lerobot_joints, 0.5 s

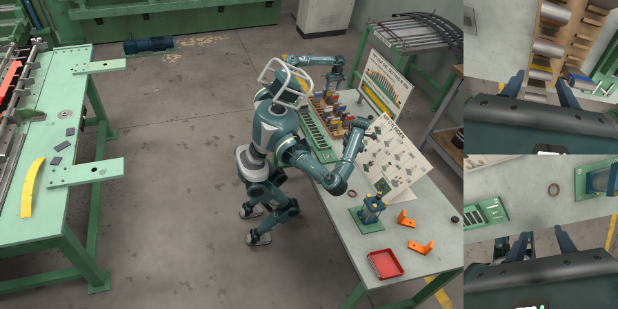R joints 154 73 -115 120 -55 113 -130, 290 -322 1091, -1 0 -100, 0 -100 0, 54. L joints 115 45 -115 65 -72 91 -74, 558 369 972, 0 1 -100, -100 0 0, 64. Torso joints 306. Base. Camera -487 -1217 2229, 14 67 -73, 98 -22 -1
{"right_j1.pos": 153.7, "right_j2.pos": 73.0, "right_j3.pos": -114.5, "right_j4.pos": 120.2, "right_j5.pos": -55.0, "right_j6.pos": 113.0, "right_j7.pos": -129.6, "right_grip.pos": 49, "left_j1.pos": 114.5, "left_j2.pos": 44.7, "left_j3.pos": -115.3, "left_j4.pos": 64.9, "left_j5.pos": -71.7, "left_j6.pos": 90.9, "left_j7.pos": -73.6, "left_grip.pos": 58, "t1.pos": 305.5, "forward.pos": 0.0, "left.pos": 0.0, "turn_left.pos": 0.0}

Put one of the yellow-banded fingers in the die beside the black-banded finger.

{"right_j1.pos": 153.7, "right_j2.pos": 73.0, "right_j3.pos": -114.5, "right_j4.pos": 120.2, "right_j5.pos": -55.0, "right_j6.pos": 113.0, "right_j7.pos": -129.6, "right_grip.pos": 49, "left_j1.pos": 110.5, "left_j2.pos": 46.0, "left_j3.pos": -115.7, "left_j4.pos": 67.4, "left_j5.pos": -73.3, "left_j6.pos": 86.1, "left_j7.pos": -72.5, "left_grip.pos": 58, "t1.pos": 305.5, "forward.pos": -0.1, "left.pos": 0.2, "turn_left.pos": 0.0}
